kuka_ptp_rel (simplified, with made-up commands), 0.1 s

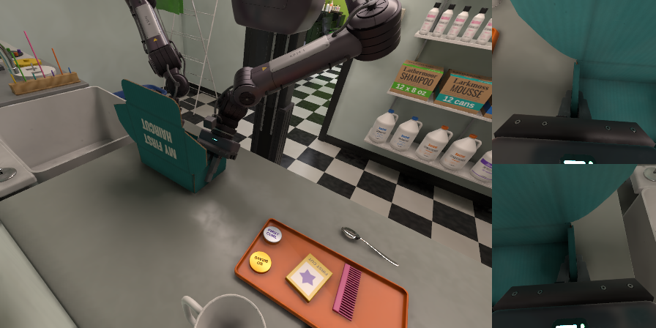R joints 64 32 -106 90 -32 -49 127, 539 -110 35, 57 -3 -82, 0 -100 3, 9. L joints 67 30 -110 90 -31 -47 132, 540 100 36, 57 1 -82, -1 -100 -1, 9. Torso joints 932. Base. Camera 914 422 475, -69 -37 -62, -53 84 9

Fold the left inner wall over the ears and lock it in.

R: PTP_REL {A1 0.11, A2 0.31, A3 0.43, A4 0.49, A5 -0.62, A6 -0.12, A7 0.18}
R: GRIP(6.6)
L: PTP_REL {A1 0.18, A2 0.15, A3 0.58, A4 0.44, A5 -1.15, A6 -0.23, A7 0.40}
L: GRIP(6.9)
